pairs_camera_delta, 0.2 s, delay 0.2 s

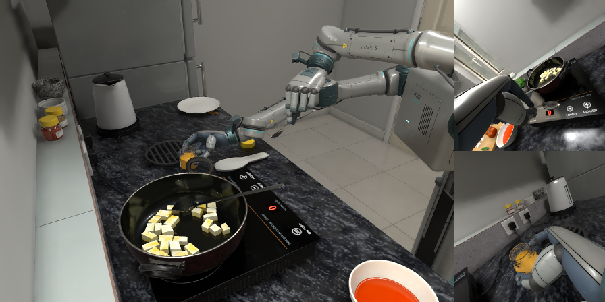R -117 17 1003, -60 73 -33, -76 -39 53, 47, tips 15 14 122, 24 76 123, 6 77 123, -8 28 64, -17 31 56. L 162 -79 801, -13 95 29, 62 -15 77, 0, tips 16 -42 122, 17 -57 121, 7 -33 71, -7 -29 64, -17 -31 57. Camera 592, -3 -86 -50

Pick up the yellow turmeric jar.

R: position x=+67 y=-20 z=-43 rotation rx=+5.5 ry=-5.1 rz=+12.5 grip=-15 thumb thumb_x=+3 thumb_y=+35 thumb_z=-10 index index_x=-2 index_y=-19 index_z=-3 middle middle_x=-1 middle_y=-19 middle_z=-5 ring ring_x=+0 ring_y=+0 ring_z=-1 little little_x=+0 little_y=+0 little_z=+0 | L: position x=-1 y=+1 z=+1 rotation rx=-1.0 ry=+1.1 rz=+0.0 grip=+1 thumb thumb_x=+1 thumb_y=-10 thumb_z=-3 index index_x=+1 index_y=+6 index_z=-2 middle middle_x=+0 middle_y=+0 middle_z=-1 ring ring_x=+0 ring_y=+0 ring_z=+0 little little_x=+1 little_y=+0 little_z=+0
